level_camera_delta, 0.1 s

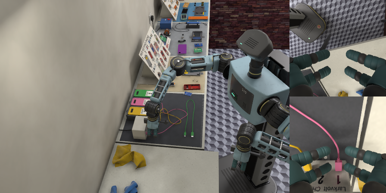R -83 1284 1100, -4 100 1, -18 0 -98, 23, tips 19 -19 109, 19 20 109, -19 19 109, -19 -20 109. L 315 1121 733, 0 100 0, -44 0 -90, 26, tips 19 21 109, 19 -21 109, -19 -21 109, -19 21 109. Base. Camera 1321, -7 66 75, 99 11 0

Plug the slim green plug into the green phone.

R548470506500490499501t500500500i500500500m500500500r500500499 L500500500500500500499t500500500i500501500m500500500r500500500 B500500500
